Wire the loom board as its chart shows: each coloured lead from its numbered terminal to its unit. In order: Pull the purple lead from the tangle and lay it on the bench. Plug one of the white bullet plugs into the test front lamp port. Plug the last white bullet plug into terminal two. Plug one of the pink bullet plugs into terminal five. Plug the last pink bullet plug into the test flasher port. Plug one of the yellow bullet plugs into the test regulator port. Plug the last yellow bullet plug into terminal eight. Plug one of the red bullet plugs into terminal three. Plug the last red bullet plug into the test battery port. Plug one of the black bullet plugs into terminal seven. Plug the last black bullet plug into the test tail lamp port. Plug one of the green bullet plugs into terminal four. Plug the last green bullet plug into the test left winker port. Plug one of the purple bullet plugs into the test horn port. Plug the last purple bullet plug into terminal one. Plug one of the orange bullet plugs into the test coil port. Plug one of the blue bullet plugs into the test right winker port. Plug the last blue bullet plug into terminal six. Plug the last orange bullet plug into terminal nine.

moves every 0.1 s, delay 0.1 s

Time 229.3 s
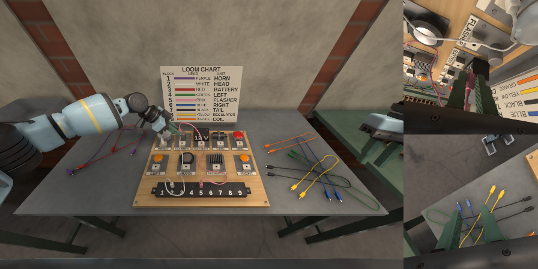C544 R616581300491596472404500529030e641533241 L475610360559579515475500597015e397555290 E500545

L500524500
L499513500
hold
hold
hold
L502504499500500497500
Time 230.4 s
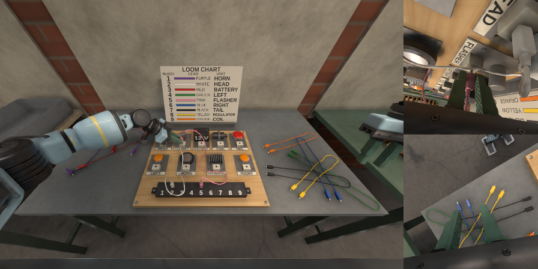C544 R616581300491596472404500529030e641533241 L476622359564575516475500597015e397565288 E500545

L500503500
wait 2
L500505500
L500508500
L500511500
L500512500
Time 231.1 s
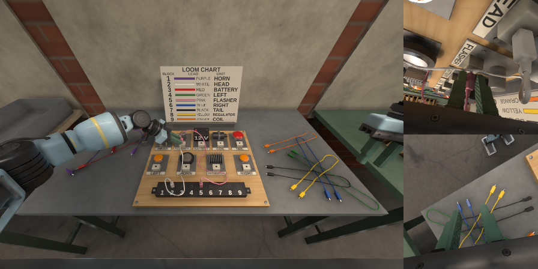C544 R616581300491596472404500529030e641533242 L476623360564575517475500597015e397566288 E500545

hold
hold
L499505499
L499502499
hold
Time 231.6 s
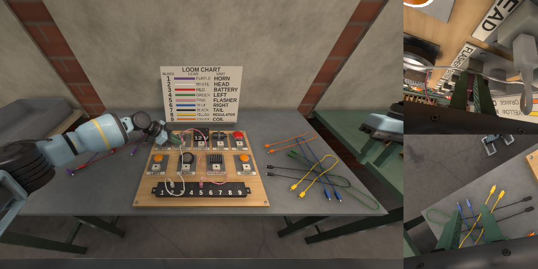C544 R616581300491596472404500529030e641533242 L476624360565574517475500597011e397567288 E500545

hold
hold
L500501500
L500500500500500500510
L500500500500500500506
hold
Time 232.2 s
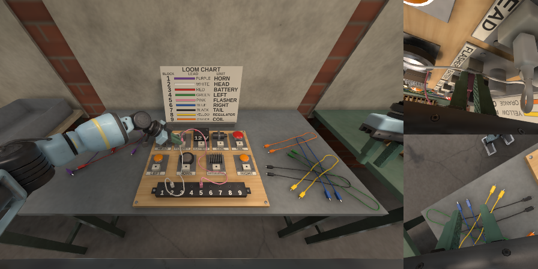C544 R616581300491596472404500529030e641533241 L476624359564575517475500597014e397566288 E500545

hold
hold
L500499500
L500497500
hold
hold
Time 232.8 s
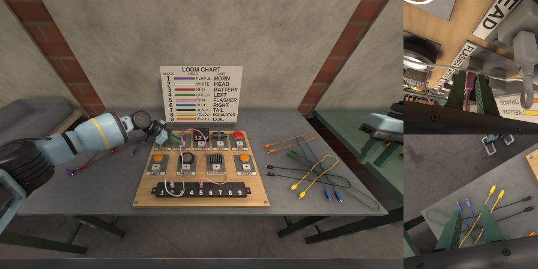C544 R616581300491596472404500529030e641533241 L476624359564575517475500597017e397566288 E500545

L500500500500500500483
hold
hold
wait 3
L500502500
L500504500
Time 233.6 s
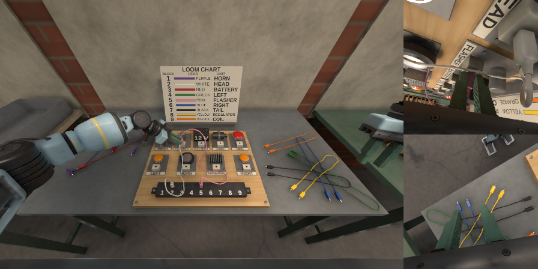C544 R616581300491596472404500529030e641533241 L476624359564575517475500597011e397566288 E500545

L499507500
L499508500499500501500
L499509500
L499506500
L499504500
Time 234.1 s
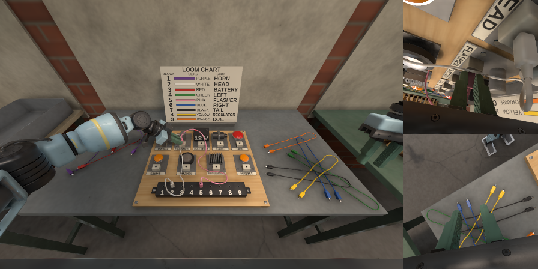C544 R616581300491596472404500529030e641533242 L476624360565574516475500597011e397567288 E500545

L499501500
hold
hold
hold
L499501500500500501510
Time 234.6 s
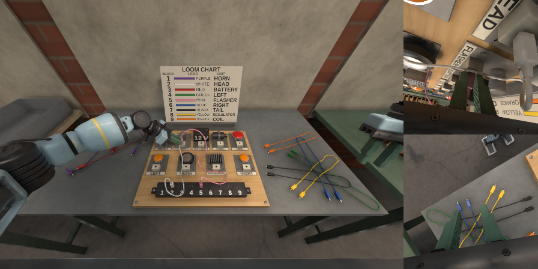C544 R616581300491596472404500529030e641533241 L476624359564575516475500597011e397567288 E500545

hold
hold
hold
R500503500499502500500 L498495499e496493500
R499507501498506501500 L493486497
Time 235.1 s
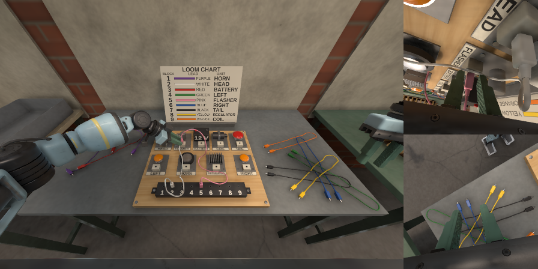C544 R616581300491596472404500529030e641533241 L476624359564575516475500597021e398566288 E500545

R498514502496511502500 L487476497500497501500
R496521503494517502500 L484468495500494502500
R495528503492521504500 L481463494498489504500
R494532504490522506500 L481461492496482506500e479462490
R494533505488521509500 L479467489495477508507
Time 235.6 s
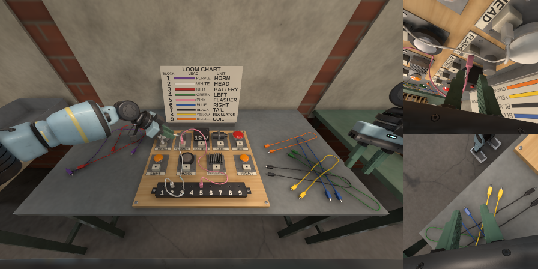C544 R614591301478591466416500555030e641535244 L467609357557579523463500593021e389556285 E500545

R494533504486519512500 L474475486495474508500
R493533504485516515500 L469484483494474508500
R492534504485512517500 L466489480492474507500
R493537504487510516500 L465492479491474506500
R495539503490509513500 L466493479491475505500e487486485
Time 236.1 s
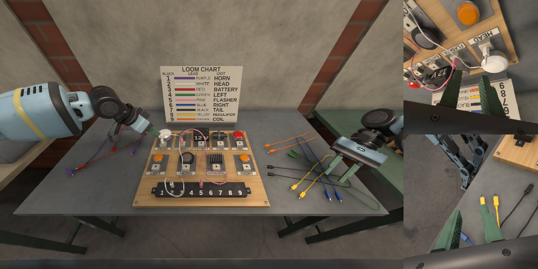C544 R610610304445570454436500577030e636543255 L451598348530588535424500566028e379540277 E500545

R497536502493507510500e488531516 L465493478491474505500e490485485
R498527501496505506500e491526509 L466492477490474505500
R499516500498503503500 L467492476489475503500
L466492476489475502500
L466493476489474501500
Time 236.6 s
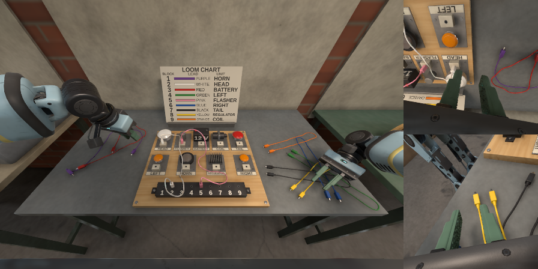C544 R609624305432557454444500583030e630556264 L433594336507595529403500524028e372534269 E500545

R500500500 L467492476489474501500
L468492476488474500500
L468492476489474499500
L469492476489475497500
L469491475490475496500
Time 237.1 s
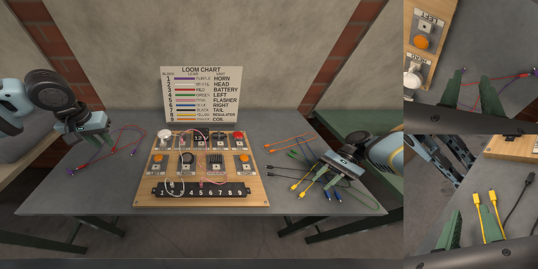C544 R609624305432557454444500583030e630557264 L415590324497599511403500476028e366533260 E500545

L469491476490474496500
L470491476490474495500e489502476
L470491477491474494500
L470491477492475494500
L472493478492475493500
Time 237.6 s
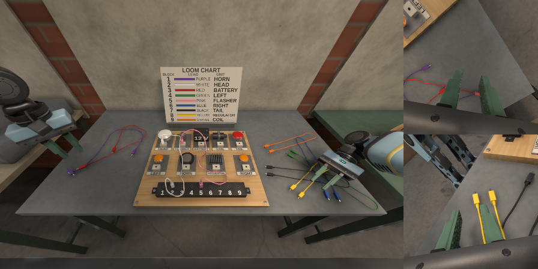C544 R609625305432557454444500583030e630557264 L399585311506600494426501433028e359536248 E500545

L475493480493475492500
L477495482494475492500
L480497485496476492500
L485498489497481493500
L490499492498486495500
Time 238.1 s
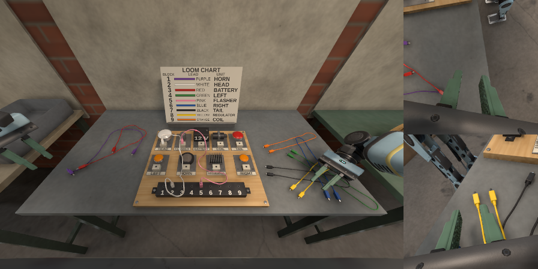C544 R609625305432557454444500583030e630557264 L386582302524597491463501407028e355541233 E500545

L495500496499492497500
L498500498499497499500
L499500500
hold
hold
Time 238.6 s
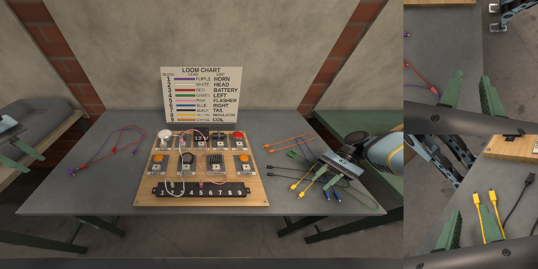C544 R609625305432557454444500583030e630557264 L384582300528595492472500404028e354543229 E500545

R491503497500500499497
R481508493501500498500
R475512489
R474514488502500498500
R481517491
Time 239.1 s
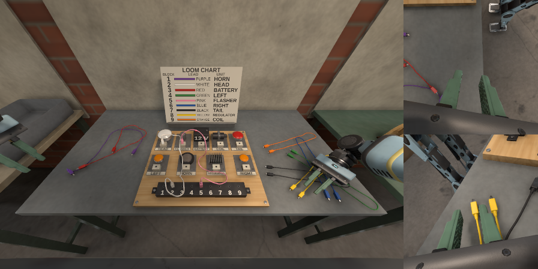C544 R600629302433559455444500583027e632556261 L384582300528596492472500404028e354543230 E500545

R490518496
R496515499
R499510500
R500505500
hold
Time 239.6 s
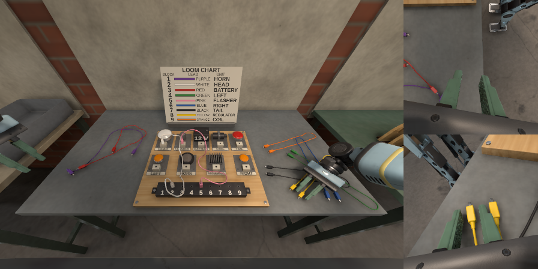C544 R596636300434560455444500583026e632559261 L384582300528596492472500404028e354543230 E500545

hold
hold
R500500500
R501498500500499499474
hold
R500498500500500500500
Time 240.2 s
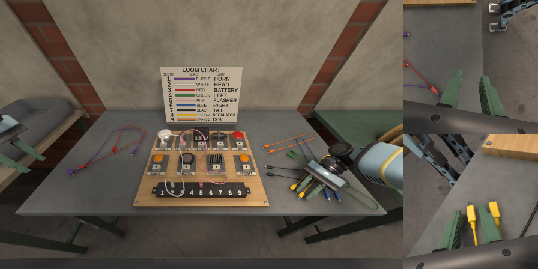C544 R596635300434560455443500582027e632559261 L384582300528596492472500404028e354543229 E500545

hold
hold
hold
hold
hold
R501491500501499498500
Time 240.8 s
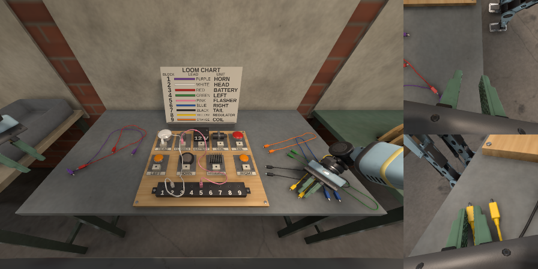C544 R596635300434560455444500583011e632559261 L384582300528596492472500404028e354543229 E500545

R502479501502497497500
R503463502504495495500
R504451503506493492500e511472486
R506443504508492490500e511471484
R507439505509491489500e508475486
